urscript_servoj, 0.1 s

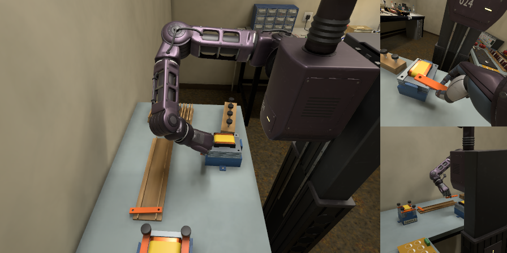R joints 97 7 -121 102 134 -79 -88, 285 -21 143, -8 -40 -91, -99 14 3, 5, tips 13 28 104, 13 53 105, 6 37 53, -9 35 47, -18 35 43. Torso joints 750. Base. Camera 309 476 662, 3 -75 -66, -100 -5 1
servoj([1.6903, 0.1223, -2.1190, 1.7861, 2.3346, -1.3719, -1.5288])
rq_move(239)
set_thumb([0.013, 0.028, 0.104])
set_index([0.013, 0.053, 0.105])
set_middle([0.006, 0.037, 0.053])
set_ring([-0.009, 0.035, 0.047])
set_little([-0.018, 0.035, 0.043])
set_torso([0.750])
set_base([0.000, 0.000, 0.0000])

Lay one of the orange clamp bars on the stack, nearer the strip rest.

servoj([1.6895, 0.0736, -2.1968, 1.8477, 2.2892, -1.3322, -1.5661])
rq_move(255)
set_thumb([0.015, 0.042, 0.100])
set_index([0.015, 0.039, 0.100])
set_little([-0.018, 0.034, 0.043])
set_torso([0.748])
set_base([0.000, 0.000, 0.0001])
